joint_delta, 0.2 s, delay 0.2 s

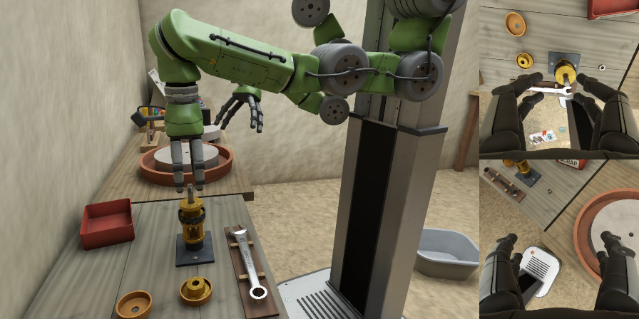R joints 32 -35 22 144 155 147 170, 329 -192 184, 46 35 -82, 50 -86 -9, 126, tips 18 -74 147, 18 74 147, -18 74 147, -18 -74 147. L joints -7 4 80 23 128 136 -143, 564 138 182, 0 1 -100, -15 -99 -1, 52, tips 18 34 146, 18 -33 147, -18 -34 147, -18 34 147. Torso joints 742. Base. Camera 670 680 425, -35 -87 -36, -93 37 -1

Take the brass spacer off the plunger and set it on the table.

R500500500499500500500500 L483480416555558417574493t500495500i500506500m500505500r500494500 B500500500
